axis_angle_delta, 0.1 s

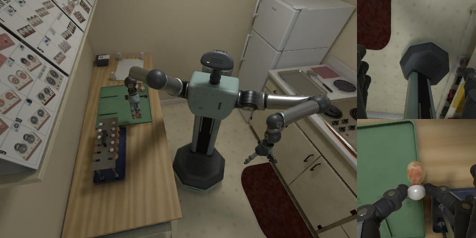R 175 -506 159, -1 1 -100, 91 41 0, 18, tips 0 -19 144, 23 78 145, 0 17 146, -23 78 145. L 355 341 131, 0 0 -100, 48 -88 -1, 126, tips 0 76 145, 23 -74 147, 0 -74 147, -23 -74 147. Base. Camera 1032 17 1106, -66 -16 -74, -25 97 1

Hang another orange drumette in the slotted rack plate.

right position: 5.1 1.3 0.2; rotation: 0.18 -0.98 0.08 0.2; gripper: 0.4; thumb: 0.0 0.7 -0.2; index: 0.0 0.1 0.0; middle: 0.0 -1.2 -0.4; ring: 0.0 -0.1 0.0
left position: 0.0 0.0 0.0
base: 0.0 0.0 0.0
